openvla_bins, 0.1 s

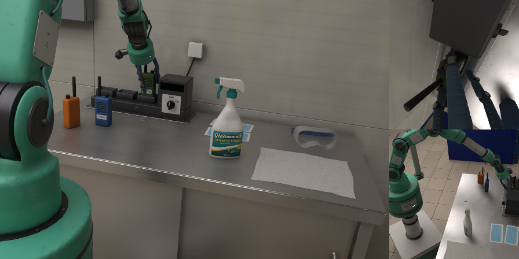R -195 -195 1592, 6 63 78, 71 52 -47, 68. Camera 536, 8 -93 -36

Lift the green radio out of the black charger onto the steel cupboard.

128 119 118 128 128 128 109
